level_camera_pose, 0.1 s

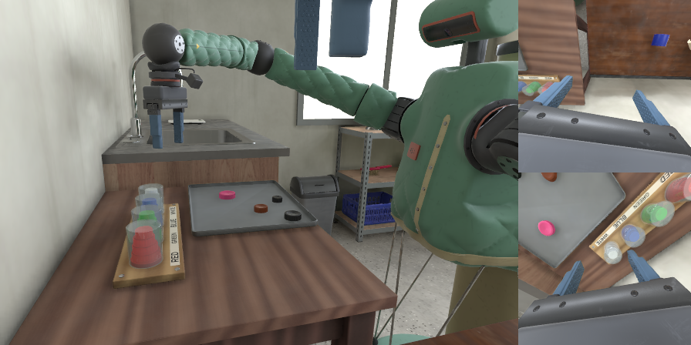R -209 109 744, 0 100 0, -28 0 -96, 80. L 47 -33 257, 0 100 0, 6 0 -100, 110. Camera 301, 0 24 97, 100 -1 0
R448527436500600500472500404080 L512492314500600500506500400110

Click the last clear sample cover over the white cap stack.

R448526436500600500472500404080
